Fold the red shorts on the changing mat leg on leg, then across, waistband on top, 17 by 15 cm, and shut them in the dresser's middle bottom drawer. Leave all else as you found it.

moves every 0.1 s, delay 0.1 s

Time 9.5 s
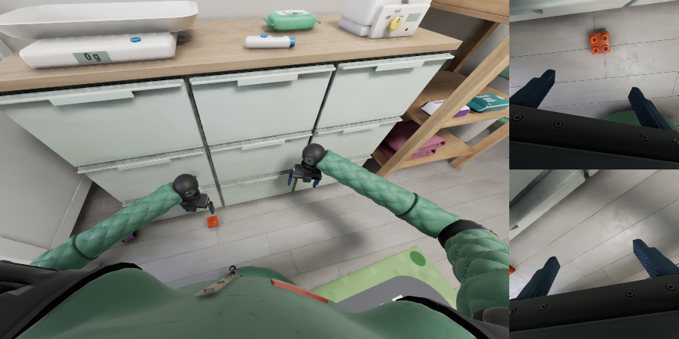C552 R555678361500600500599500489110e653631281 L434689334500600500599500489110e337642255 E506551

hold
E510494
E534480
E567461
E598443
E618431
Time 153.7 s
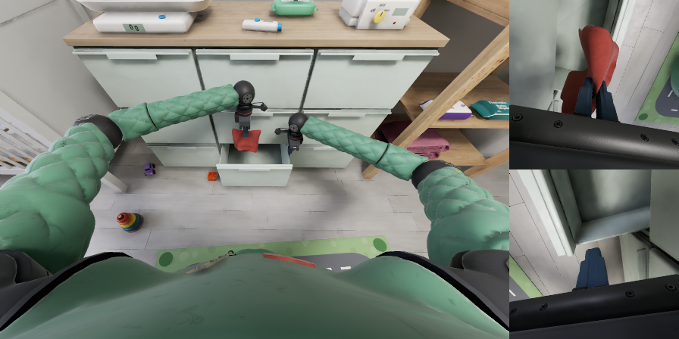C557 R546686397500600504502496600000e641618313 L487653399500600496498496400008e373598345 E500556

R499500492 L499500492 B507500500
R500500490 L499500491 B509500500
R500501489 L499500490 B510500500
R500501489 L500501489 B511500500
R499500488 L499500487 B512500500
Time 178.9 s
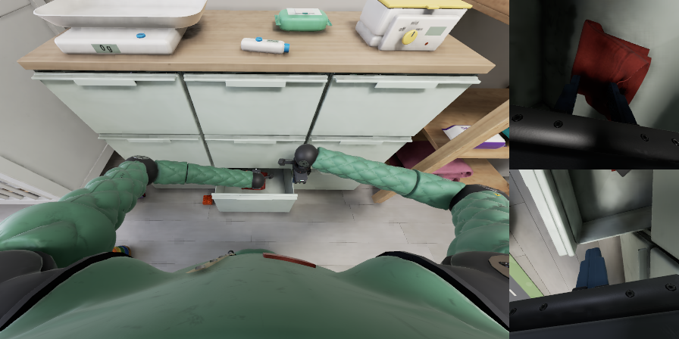C558 R546685349500600504502496600000e659618289 L500739384501584554499554416041e392632330 E500556

L501496487494500500500
L500496487495500500500
L500495487496500500500
L500495487496500500497
L500495489496500500500
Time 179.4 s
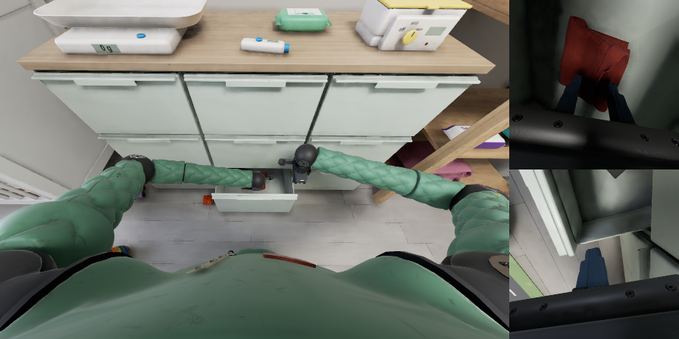C558 R546685349500600504502496600000e659618289 L500736377501589545498545411035e390631330 E500556

L500494488496500500500
L500493489496500500500
L500493489496500501497e500496503
L500491489495500501500
L500490489494500500500
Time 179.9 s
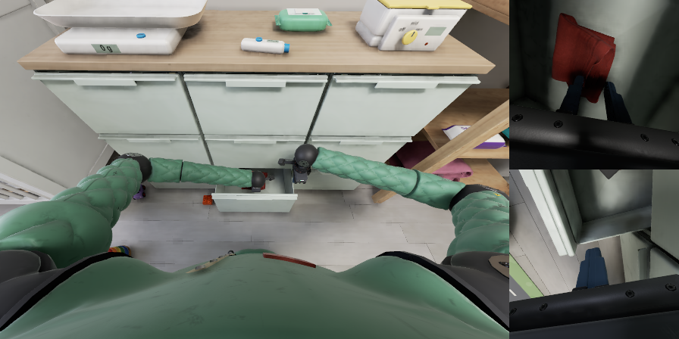C558 R546685349500600504502496600000e659618289 L500732371500592538498538408032e388629331 E500556

L500489489494500500500
L500488490494500500500
L500487491494500500500
L500487491494500500500
L500487492495500501500
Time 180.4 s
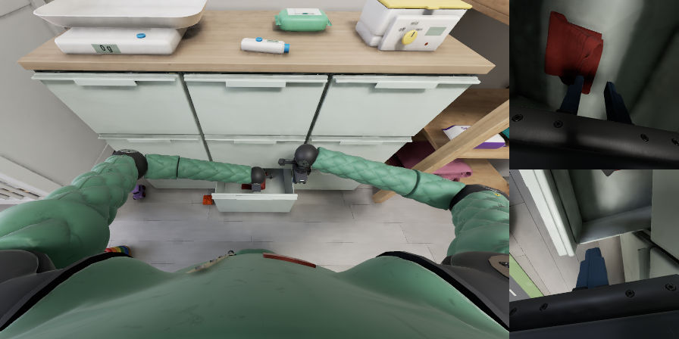C558 R546685349500600504502496600000e659618289 L500725366501596528498528404032e385625332 E500556

L500486493497500501500
L500485494497500500500
L500484494497500500500
L501484494497500500500e499493504
L501485494497500500500
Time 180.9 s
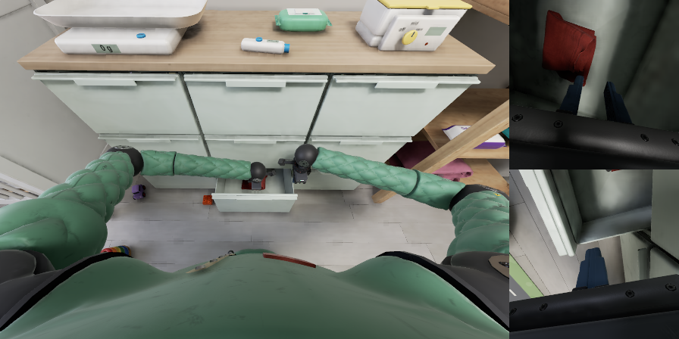C558 R546685349500600504502496600000e659618289 L500717362500598521498521402032e383622333 E500556

L500485495497500500500
L500486495
L500487495498500501500
L500487495498500501500
L500488496498500500500
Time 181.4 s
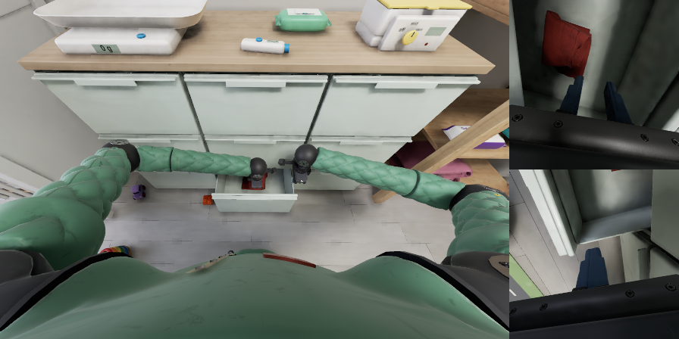C558 R546685349500600504502496600000e659618289 L500709360500599517498517401032e381618335 E500556

L500488496
L500489497499500500500
L501489497499500500500
L501489497498500500500
L500490497
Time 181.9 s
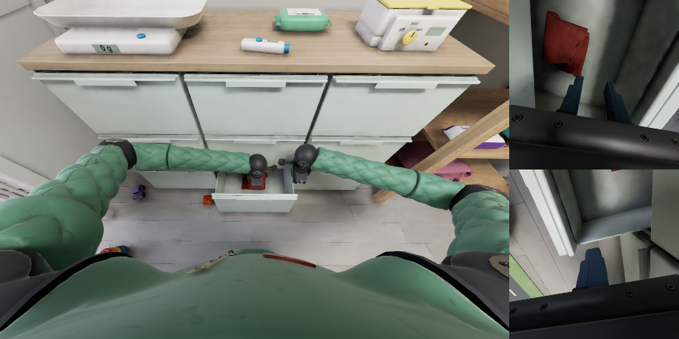C558 R546685349500600504502496600000e659618289 L500703358500599514498514401032e380616336 E500556

L500491497499500500500
L500492497
L500495499499500501500
L501499499
L501501499500500500500
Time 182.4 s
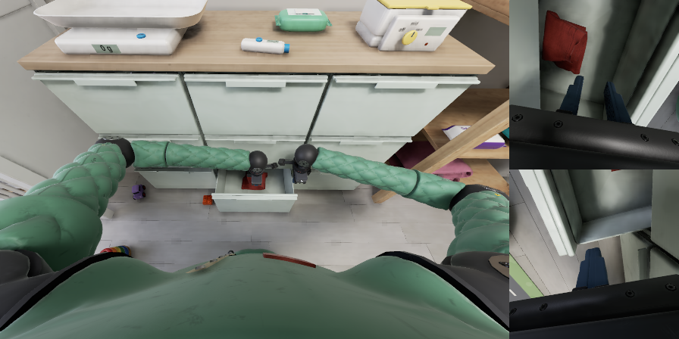C558 R546685349500600504502496600000e659618289 L500698357500599512498512401032e379614337 E500556

hold
L500499500
R500500498501500500500 L500495499e500497502
R499500497502500500500 L499490497
R499500497502500500500 L499487496
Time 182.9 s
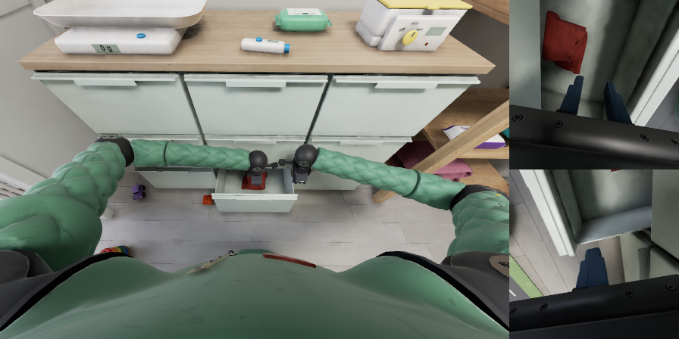C558 R546685348500600505502495600000e659618289 L500697357500599512498512401032e379613337 E500556

R499500497503500500500 L498487496500500500503
R499500496503500500500 L497487497
R498500495502500500500 L496486496500500500505
R498500494503500500500 L495487495
R497500493503500500500 L495487494
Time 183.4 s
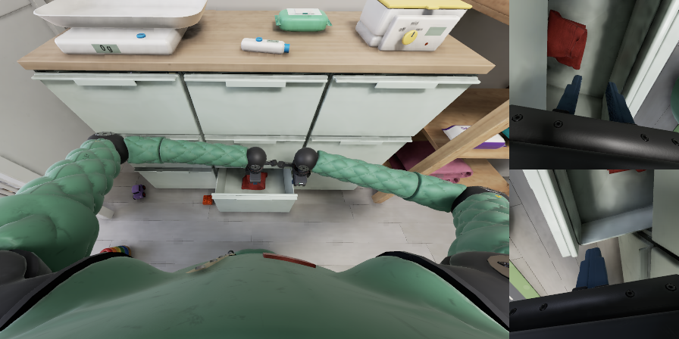C558 R545684346500600509502491600000e659618288 L498689355501599512498512401037e376610337 E500556

R497501493503500500500 L495487494
R497501493503500500500 L493488493500499500505
R496501492503500500500 L491489492499497500500
R496501491503500500500 L489489491499495500504
R496501491504500500500 L487489490499495500500
